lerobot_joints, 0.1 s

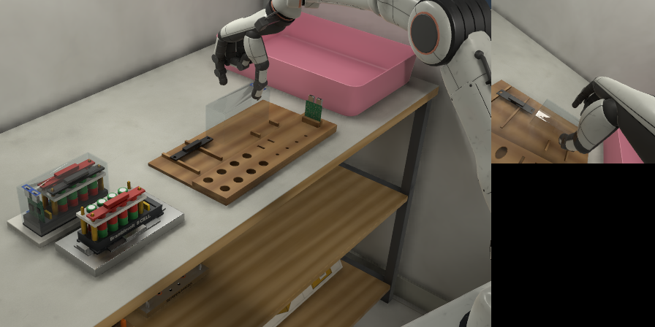R joints 5 42 62 8 49 -47, 856 2 901, 1 1 -100, 95 30 2, 49, tips 21 18 177, 21 115 178, 9 61 105, -14 57 94, -31 56 84. Torso joints 393. Camera -342 787 1604, 70 -47 -54, -54 -84 4
{"j1.pos": 5.2, "j2.pos": 41.7, "j3.pos": 62.2, "j4.pos": 8.2, "j5.pos": 49.4, "j6.pos": -47.1, "grip.pos": 36, "thumb_x.pos": 21.3, "thumb_y.pos": 18.1, "thumb_z.pos": 176.8, "index_x.pos": 21.3, "index_y.pos": 114.7, "index_z.pos": 178.3, "middle_x.pos": 9.2, "middle_y.pos": 61.4, "middle_z.pos": 105.5, "ring_x.pos": -13.9, "ring_y.pos": 57.2, "ring_z.pos": 94.1, "little_x.pos": -30.6, "little_y.pos": 55.9, "little_z.pos": 84.4, "t1.pos": 392.9}

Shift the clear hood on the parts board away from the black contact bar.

{"j1.pos": 5.2, "j2.pos": 41.6, "j3.pos": 62.4, "j4.pos": 8.3, "j5.pos": 48.8, "j6.pos": -46.7, "grip.pos": 36, "thumb_x.pos": 21.3, "thumb_y.pos": 18.0, "thumb_z.pos": 176.8, "index_x.pos": 21.3, "index_y.pos": 115.0, "index_z.pos": 178.3, "middle_x.pos": 8.7, "middle_y.pos": 61.4, "middle_z.pos": 105.3, "ring_x.pos": -13.9, "ring_y.pos": 57.8, "ring_z.pos": 93.5, "little_x.pos": -30.7, "little_y.pos": 55.8, "little_z.pos": 83.8, "t1.pos": 392.9}
